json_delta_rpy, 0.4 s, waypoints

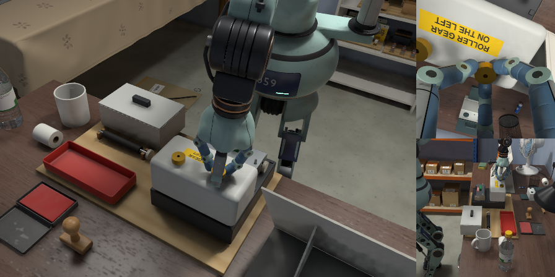R 536 -29 169, -4 -7 -100, 38 92 -8, 21, tips 0 -18 147, 16 9 146, -16 9 146. Base. Camera 997 74 648, -73 -20 -65, -30 95 5

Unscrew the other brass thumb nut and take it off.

{"arm": {"position": {"x": 0.8, "y": -0.3, "z": -6.0}, "rotation": {"roll": -0.1, "pitch": -0.6, "yaw": -0.9}, "grip": 0.04, "thumb": {"thumb_x": 0.0, "thumb_y": 13.8, "thumb_z": -6.4}, "index": {"index_x": -14.0, "index_y": -10.0, "index_z": -8.0}, "middle": {"middle_x": 15.2, "middle_y": -8.9, "middle_z": -8.2}}, "base": {"forward": 0.0, "left": 0.2, "turn_left": 0.0}}
